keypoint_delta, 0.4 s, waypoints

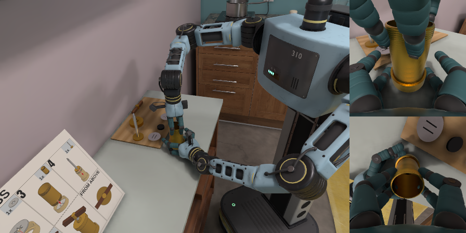R -34 604 733, 0 100 0, -15 0 99, 35, tips 19 -25 129, 19 25 130, -19 27 130, -19 -28 130. L -34 662 732, -51 18 84, 85 0 52, 95, tips 19 55 131, 19 -56 131, -19 -38 134, -19 40 133. Base. Camera 694, -4 60 80, 100 6 0

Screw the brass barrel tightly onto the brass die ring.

R501501500502499491496499509t500495500i500506500m500506500r500495500 L501500500501500503494500496t500500500i500500500m500520497r500479498 B500500501
